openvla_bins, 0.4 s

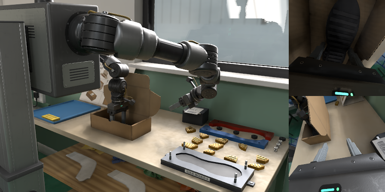R 154 53 1346, -67 42 61, 60 -19 78, 60. L -137 149 1410, -1 96 26, -60 20 -77, 73. Base. Camera 1346, 1 -97 -26

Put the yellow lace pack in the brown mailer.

128 128 128 128 128 128 140 129 128 128 128 128 128 209 128 128 128
